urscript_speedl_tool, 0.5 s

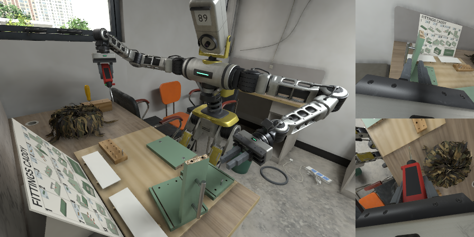R -375 231 970, 8 99 -14, -86 0 -52, 42. L 165 327 410, -84 29 -46, -48 -2 88, 17. Base. Camera 533, 3 43 90, 100 -6 0

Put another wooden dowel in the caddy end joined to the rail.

speedl(in_tool([0.000, 0.000, 0.000, 0.00, 0.00, 0.00]), a=5) # right
rq_move(181) # right
speedl(in_tool([0.008, 0.106, 0.065, 0.04, 0.15, -0.08]), a=5) # left
rq_move(216) # left
set_base([0.000, 0.000, 0.000])
